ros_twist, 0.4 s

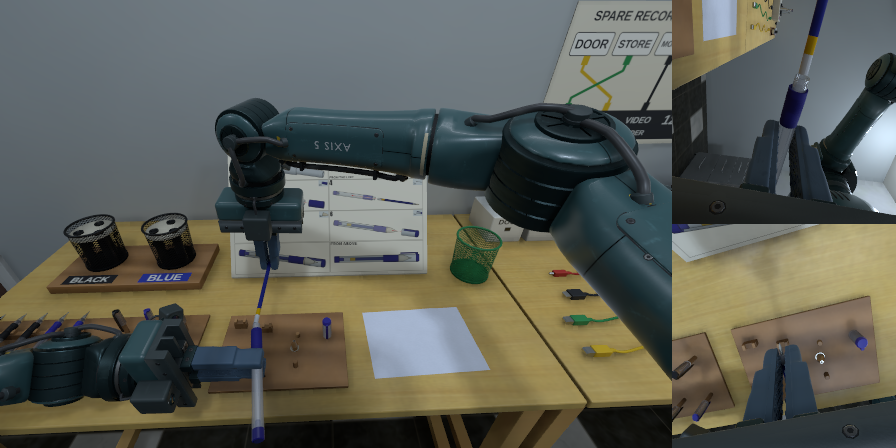R 494 87 135, 9 2 -100, -2 -100 -3, 5. L 329 84 117, -1 -100 -1, -9 -1 100, 11. Base. Camera 119 -4 438, 84 -3 -54, -4 -100 0

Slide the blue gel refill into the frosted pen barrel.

right_twist: {linear: {x: -0.007, y: 0.014, z: 0.000}, angular: {x: -0.01, y: 0.00, z: 0.22}}
right_gripper: {position: 0.004}
left_twist: {linear: {x: 0.000, y: 0.000, z: 0.000}, angular: {x: 0.00, y: 0.00, z: 0.00}}
left_gripper: {position: 0.000}
cmd_vel: {linear: {x: 0.000, y: 0.000}, angular: {z: 0.000}}
